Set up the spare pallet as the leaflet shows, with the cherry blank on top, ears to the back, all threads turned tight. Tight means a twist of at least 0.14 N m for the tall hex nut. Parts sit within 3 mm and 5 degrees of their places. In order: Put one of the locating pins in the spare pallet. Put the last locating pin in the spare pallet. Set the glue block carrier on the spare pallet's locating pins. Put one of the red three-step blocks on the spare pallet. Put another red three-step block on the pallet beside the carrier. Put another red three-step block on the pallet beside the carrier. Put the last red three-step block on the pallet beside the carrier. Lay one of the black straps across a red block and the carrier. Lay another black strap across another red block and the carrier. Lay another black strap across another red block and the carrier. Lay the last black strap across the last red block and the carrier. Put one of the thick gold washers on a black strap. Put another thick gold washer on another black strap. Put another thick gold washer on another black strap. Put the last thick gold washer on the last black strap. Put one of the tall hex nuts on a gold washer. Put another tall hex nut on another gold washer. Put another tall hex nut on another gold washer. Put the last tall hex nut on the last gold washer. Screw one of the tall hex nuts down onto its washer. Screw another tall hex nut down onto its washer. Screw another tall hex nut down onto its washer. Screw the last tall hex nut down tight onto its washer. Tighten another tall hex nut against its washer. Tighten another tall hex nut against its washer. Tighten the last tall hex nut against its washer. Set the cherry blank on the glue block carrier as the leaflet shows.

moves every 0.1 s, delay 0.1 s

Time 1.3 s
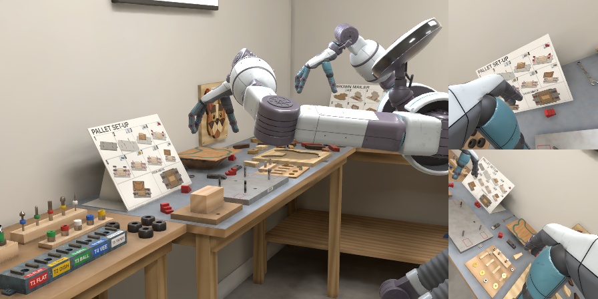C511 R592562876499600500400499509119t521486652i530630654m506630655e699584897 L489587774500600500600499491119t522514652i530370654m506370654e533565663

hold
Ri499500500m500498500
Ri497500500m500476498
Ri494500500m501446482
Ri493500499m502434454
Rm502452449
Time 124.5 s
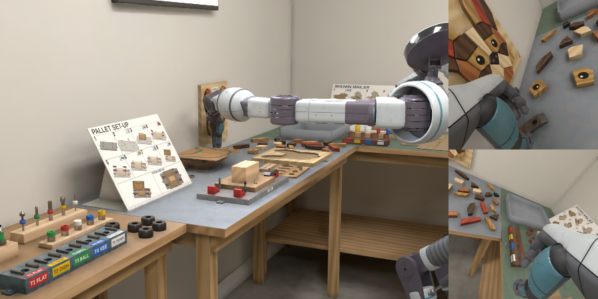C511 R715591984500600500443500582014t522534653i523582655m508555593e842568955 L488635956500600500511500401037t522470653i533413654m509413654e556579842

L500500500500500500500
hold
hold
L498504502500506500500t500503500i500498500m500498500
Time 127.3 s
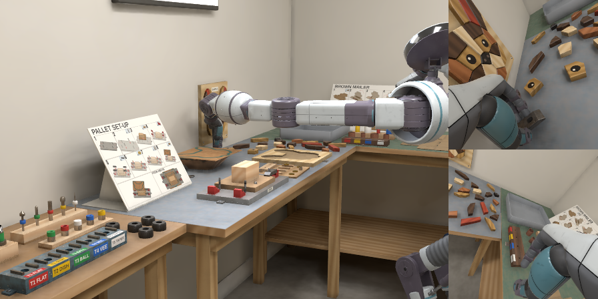C511 R715591984500600500443500582014t522534653i523582655m508555593e842568955 L488637956500600500498500400019t521463653i534422655m509425655e559582849

L499465453501495500500e484482437
L500473447501494500500e487487433
L501480443500492499500e492491430
L501483443500491499500e496492433
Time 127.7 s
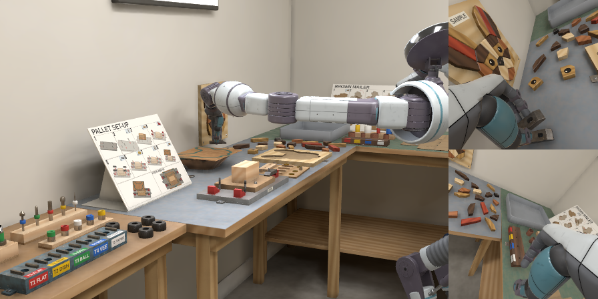C511 R715591983500600500442500582014t522534653i523582655m508555593e842568955 L488624937499600500505500400019t521463653i534422655m510425655e553575825

L501485443500489499500
L501486443500488499500
L501489441500488499500
L501490441500488499500
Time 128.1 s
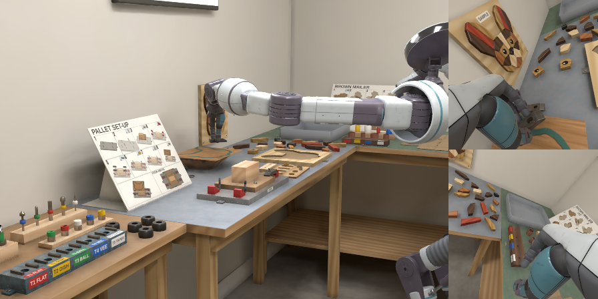C511 R715591983500600500443500582014t522534653i523582655m508555593e842568955 L489618913499600500521500402019t521463653i534422655m510425655e553573798

L501492442500488499500
L501493443500488500500
L501494442499488500500
L501494441499488499500
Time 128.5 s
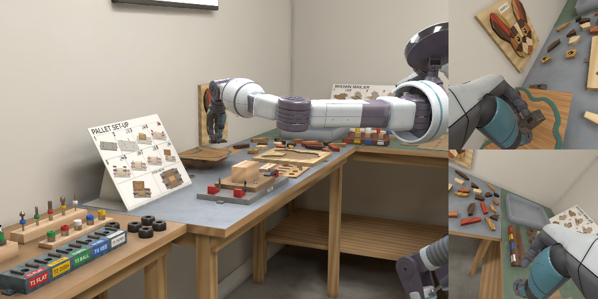C511 R715591983500600500443500582014t522534653i523582655m508555593e842568955 L489616889499600500538501407019t521463653i534422655m510425655e557574774

L501494441500488499500
L501496442500488499500
L501497442500488500500
L501497442500488500500
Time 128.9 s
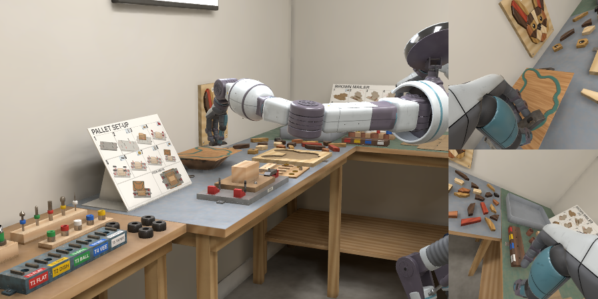C511 R715591983500600500443500582014t522534653i523582655m508555593e842568955 L490614865500600500554500416019t521463653i534422655m510425655e565577754

Re500500501 L502498442499488499500e525510462
L502499442499488499500e525511464
L501499442500488500500e526511465
L501500441500488500500e528509466
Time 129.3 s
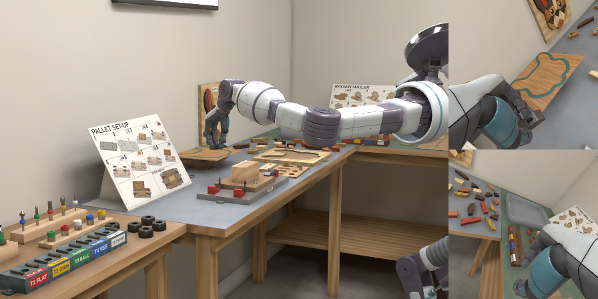C511 R715591983500600500443500582014t522534653i523582655m508555593e842568955 L490613841500600500568500426019t521463653i534422655m510425655e576580737

L501500441499488500500e528509470
L501501442499488499500e528509472
L501502442500488499500e529509474
L501503442500489500500e529508474
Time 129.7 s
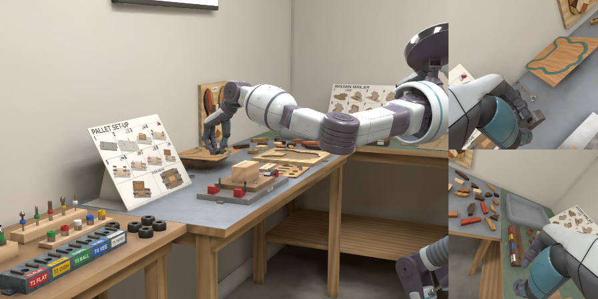C511 R715591983500600500443500582014t522534653i523582655m508555593e842568955 L491614817500600500579500439019t521463653i534422655m510425655e588584724

L502504442499490500500e529507476
L502506442499491500500e529508478
L501508442500492500500e528509480
L501510444500494500500t503482495m499509496e527508482
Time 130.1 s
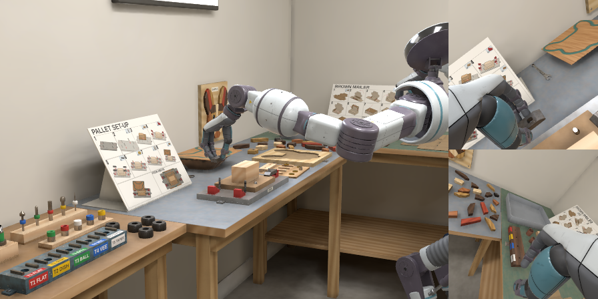C511 R715591983500600500443500582014t522534653i523582655m508555593e842568955 L492616792500600500587501451019t521463653i534422655m510425655e600588713

L501514449499496499500e524507485
L501516457499497500500e520505488
L501517474e514504492
L500515489e508504496
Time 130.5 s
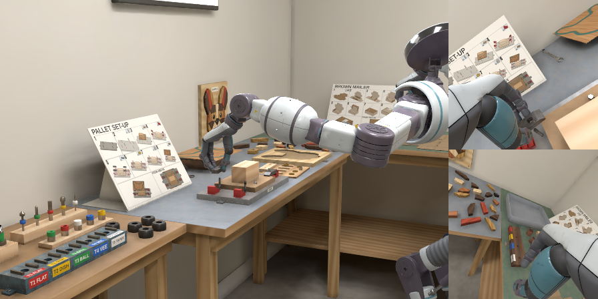C511 R715591983500600500443500582014t522534653i523582655m508555593e842568955 L492622772500600500590500456019t521463653i534422655m509425654e610591707

L500508498
hold
hold
L500499500
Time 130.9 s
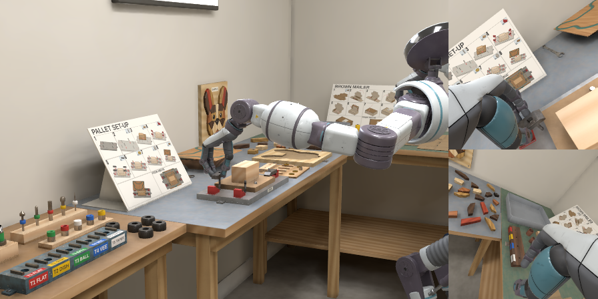C511 R715591983500600500443500582014t522534653i523582655m508555593e842568955 L492626771500600500590500456019t521463653i534422655m509425654e612592706

L500499501500501500500
L499500502498505500500
L499501503497508500500
L500503503498506500500
L500504501
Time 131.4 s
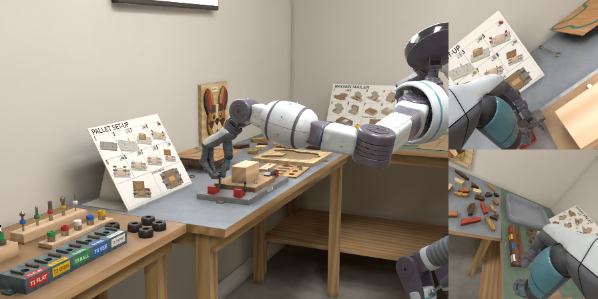C511 R715591983500600500443500582014t522534653i523582655m508555593e842568955 L492626772500600498587499451019t521463653i534422655m509425654e611591706

L500505500
L500505500
L501505500
L501505500
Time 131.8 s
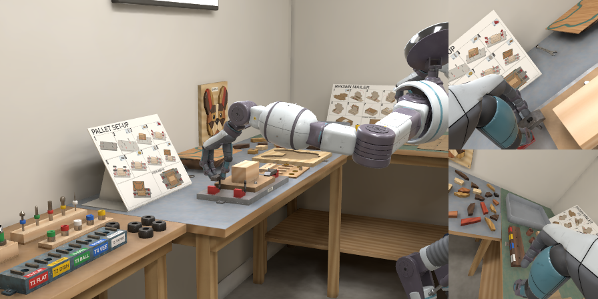C511 R715591983500600500443500582014t522534653i523582655m508555593e842568955 L492628772500600497586499449019t521463653i534422655m509425654e611591706

L500505500
L500505500
L500504500e501504500
L500504500
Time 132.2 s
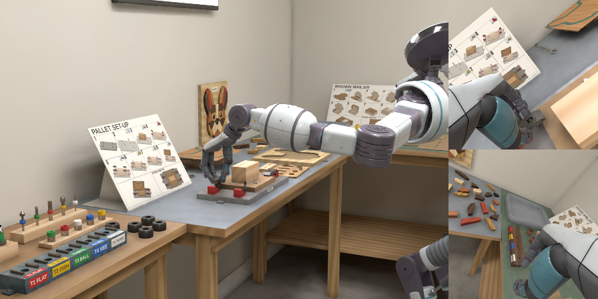C511 R715591983500600500443500582014t522534653i523582655m508555593e842568955 L492630772500600497586499449019t521463653i534422655m509425654e612591706

L500504500
L500505500
L500505500
L500504500
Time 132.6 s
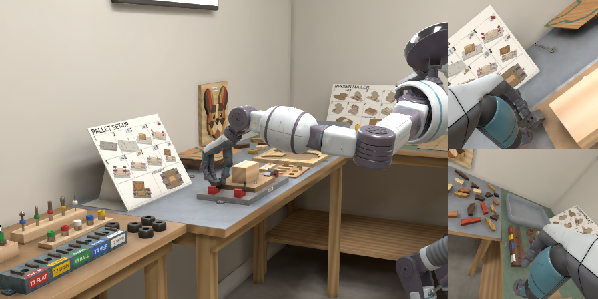C511 R715591983500600500443500582014t522534653i523582655m508555593e842568955 L492632772500600497586499449019t521463653i534422655m509425654e612592706

L500502500
hold
hold
L500500500t501491498i499505499m499505498
L500500500499501500500t499500500i500501500m500501500
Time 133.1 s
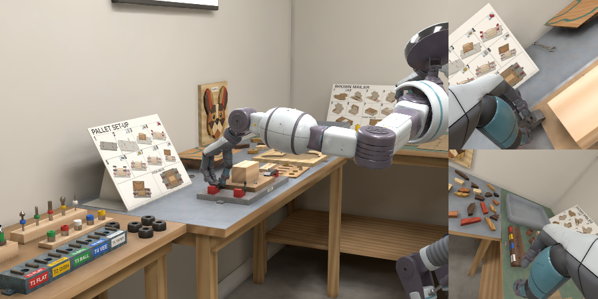C511 R715591983500600500443500582014t522534653i523582655m508555593e842568955 L492634772500600497586499449019t521463653i534422655m509425654e612592706

Lt500501500i500499500m500499500
L500499500500500500500
L500492500t500500499i500499500m500499500
L500483502i500498500m500499500
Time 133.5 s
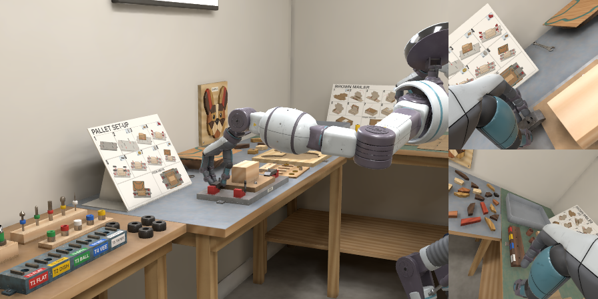C511 R715591983500600500443500582014t522534653i523582655m508555593e842568955 L492634772500600497586499449023t521465654i534421655m509424655e612592706

L497480512t500504500i500495500m500495500e491497505
L494481524500501500500t500507500i500492500m500490500e483497510
L489486540500503500500t500509500i500490500m500488500e474494516
L485489550500504500500t501510500i500489500m500488500e468491521
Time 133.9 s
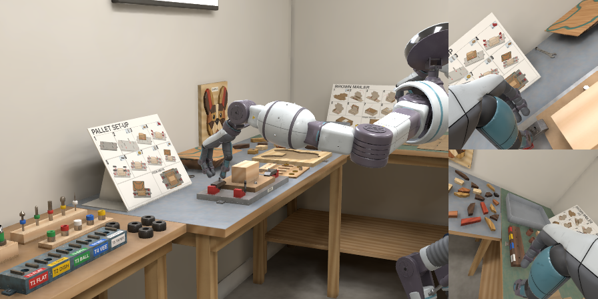C511 R715591983500600500443500582014t522534653i523582655m508555593e842568955 L491627775499600497586499449028t521467653i534418655m509420655e608591708

L484492556500506500500t501510500i500489500m500489500e466490524
L486494557500509500500t500511500i500489500m500489500e466490526
L487495557500511500500t500511500i500489500m500489500e467492528
L487496557500513500500t500512500i500489500m500489500
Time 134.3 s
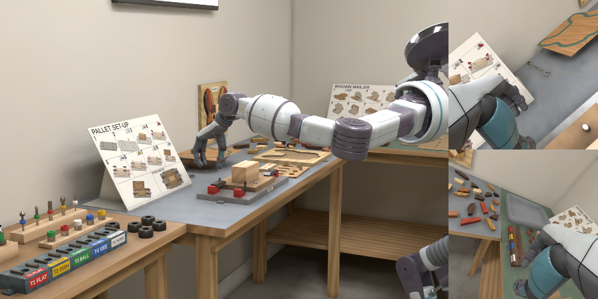C511 R715591984500600500443500582014t522534653i523582655m508555593e842568955 L485623798500600497581499441057t521481653i534402655m509403655e594587718

L488496557501513501500t500512500i500489500m500489500
L489497557501514500500t500511500i500489500m500489500
L491498557501514500500t500511500i500489500m500489500
L491498557500514500500t500511500i500489500m500489500
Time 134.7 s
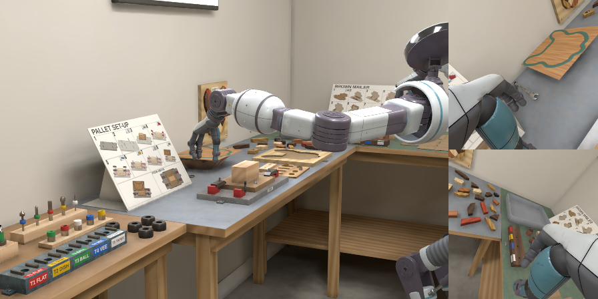C511 R715591983500600500443500582014t522534653i523582655m508555593e842568955 L479621822499600498568499427086t521495653i534388655m509389655e581582731

L493499557500514500500t500511500i500490500m500489500
L494498558501514500500t500510499i499494500m500489500
L495499558501513500500t500508499i500494499m499491500
L496499558501513500500i500496499
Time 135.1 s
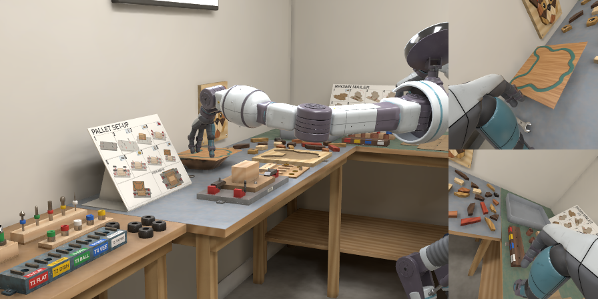C511 R715591983500600500443500582014t522534653i523582655m508555593e842568955 L476620846499600498552499414115t521510653i534374655m510375655e569578747

Re500500499 L498500558501514500500m500498499e479490545
L499500558501514501500e480489546
L500499558500513501500
L502501558500513500500
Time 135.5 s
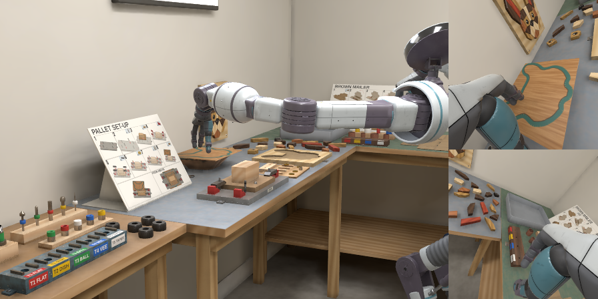C511 R715591983500600500443500582014t522534653i523582655m508555593e842568955 L475620870499600499534500406119t521514652i534370654m509370654e560574766

L503502559500514500500
L504502558501514500500
L507503558500514500500e492496554
L508502557500514500500e494497557
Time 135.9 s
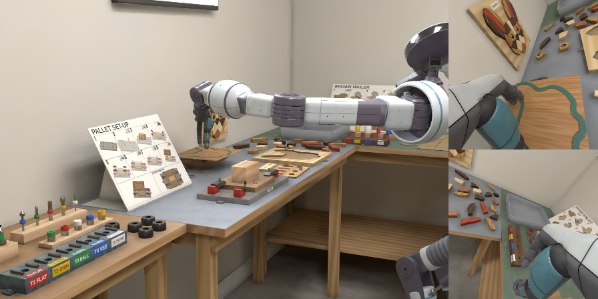C511 R715591983500600500443500582014t522534653i523582655m508555593e842568955 L476621894499600499514499401119t521514652i534370654m509370654e554573789

L509502558500514500500e497500560
L510504557500513500500e499503562
L511505557500512500500e503501563
L512506557500511500500e508501564
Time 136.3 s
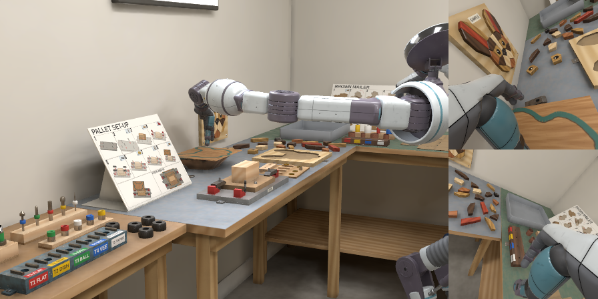C511 R715591983500600500443500582014t522534653i523582655m508555593e842568955 L479621918500600500494500400119t521514652i534370654m509370654e552572814

L513506557500509500500
L514508555500506500500
L513511549500504500500
L511513540
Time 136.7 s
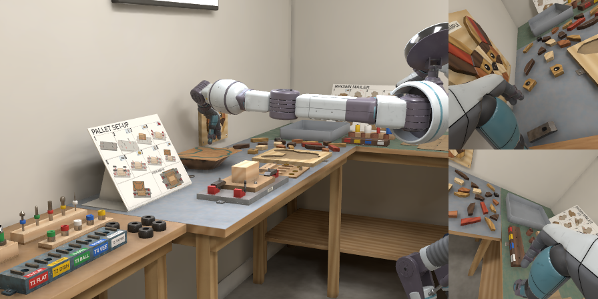C511 R715591984500600500443500582014t522534653i523582655m508555593e842568955 L485624941501600500481500402119t521514652i534370654m509370654e556574841

L507513524500501501500
L503512510
L499507502
L499502500
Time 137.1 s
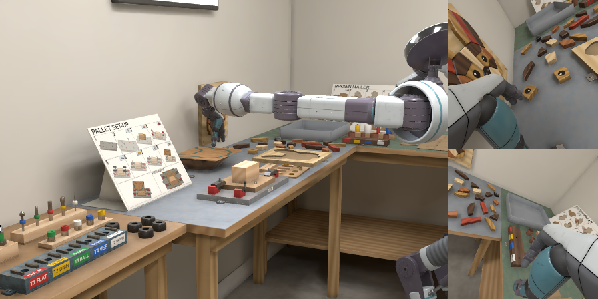C511 R715591984500600500443500582014t522534653i523582655m508555593e842568955 L488629953500600499479499402119t521514652i534370654m509370654e561577855

L500500500
hold
L500501500
L499506498
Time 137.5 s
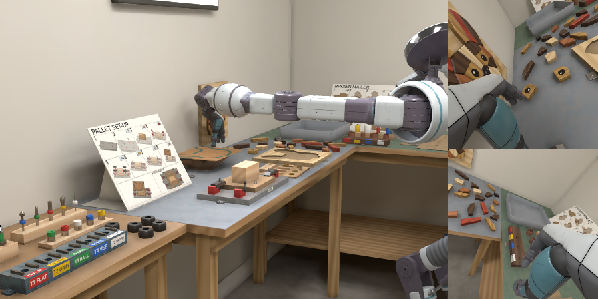C511 R715591983500600500443500582014t522534653i523582655m508555593e842568955 L488630953500600500479500402119t521514652i534370654m509370654e561577855

L499513496
L499520496
L500523496
L500521498e499507496
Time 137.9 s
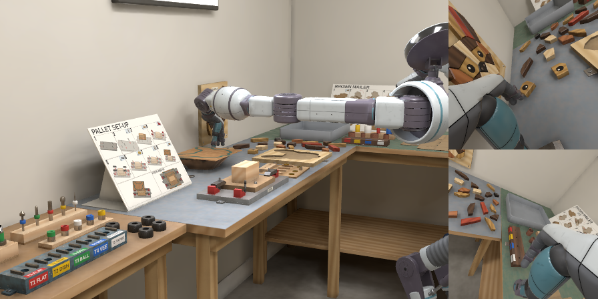C511 R715591983500600500443500582014t522534653i523582655m508555593e842568955 L487635952500600500479500402119t521514652i534370654m509370654e560580853

L500518499
L500513500
L500509500
L500503500
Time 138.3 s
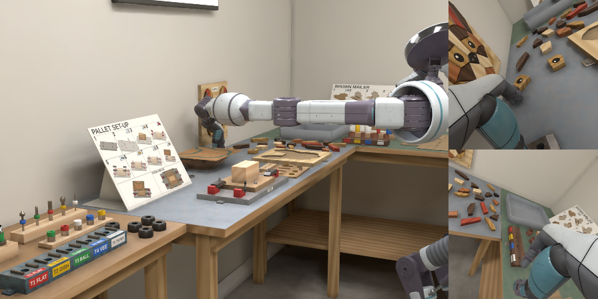C511 R715591983500600500443500582014t522534653i523582655m508555593e842568955 L487642951500600500479500402119t521514652i534370654m509370654e560583852

hold
hold
L500501500
Lt500493502i500502501m500503501
Lt500490502i500505501m500506501
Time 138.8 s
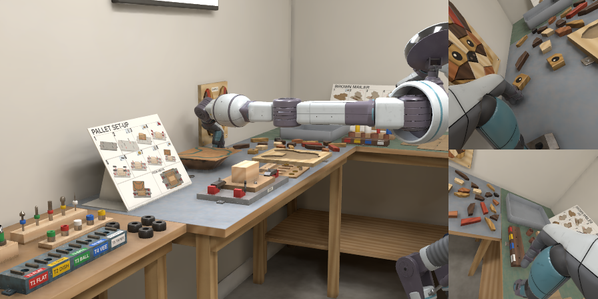C511 R715591983500600500443500582014t522534653i523582655m508555593e842568955 L487643951500600500479500402119t521514652i534370654m509370654e560583852

L500500500t500488501i500508500m500510500
Lt500499500i500509500m500512500
Lt500504500i500509500m500512500
Li500510500m500511500
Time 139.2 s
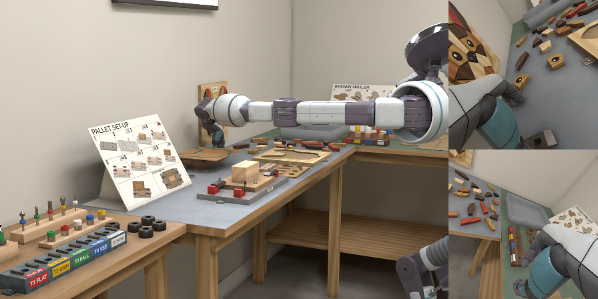C511 R715591983500600500443500582014t522534653i523582655m508555593e842568955 L487643951500600500479500402104t521504653i534380655m509378654e560583852

Li500511500m500511500
Li500511500m500512500
Li500511500m500512500
Li500511500m500512500
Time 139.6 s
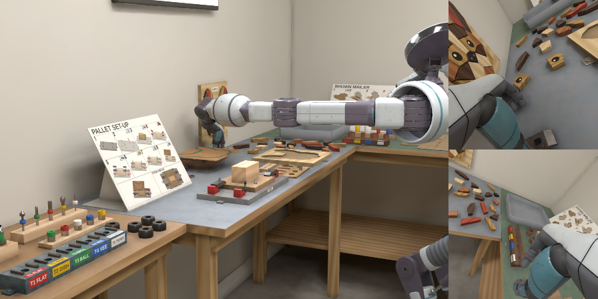C511 R715591983500600500443500582014t522534653i523582655m508555593e842568955 L487643951500600500479500402097t521509653i534393655m509392654e560583852

Li500511500m500511500
Li500512500m500511500
Li500512500m500511500
Li500508500m500507500
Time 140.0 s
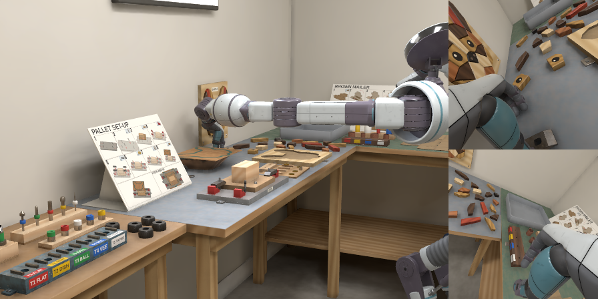C511 R715591983500600500443500582014t522534653i523582655m508555593e842568955 L487643951500600500479500402083t521509653i534405655m509407654e560583852

Lt500493501i500501500m500500499
L499502500t500485502i499502499m500502499
Lt500480502i499506498m500505498
Lt500483501
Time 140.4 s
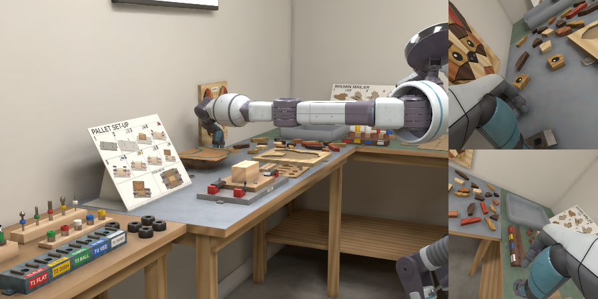C511 R715591983500600500443500582014t522534653i523582655m508555593e842568955 L487643951500600500479500402070t521502654i534411655m509412653e560583852

Lt501487500i500506499m499505499
Lt501489500
Lt501491500i500503500m500503500
Lt501491499i500504500m500504500
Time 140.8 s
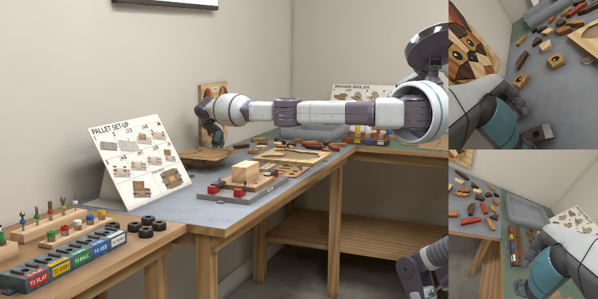C511 R715591983500600500443500582014t522534653i523582655m508555593e842568955 L487643951500600499479499402050t521489655i533419653m508419652e560583853

Lt501491499i500505500m500505500
Lt501489498i499507499m500507499
Lt501484497i499513499m500513499
Lt500485497i499512499m500512499
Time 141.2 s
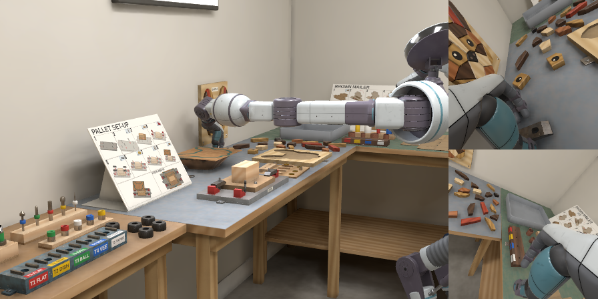C511 R715591983500600500443500582014t522534653i523582655m508555593e842568955 L487643951500600499479499402038t522482654i533424653m508424652e560583853

Lt500488498i500510499m500510499
L500501500t500493499i500506500m500508499
L500501497t500490499i500506500m499508499
L499500494t500487498i499506499m499508498
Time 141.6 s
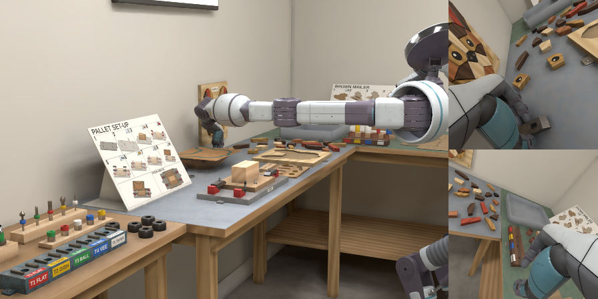C511 R715591983500600500443500582014t522534653i523582655m508555593e842568955 L487643951500600500479499402020t523475653i533435653m509434653e560583853

L498501493t500482497i499509498m499512497
L497501493t500481497i498510498
Lm499512496
L499502498
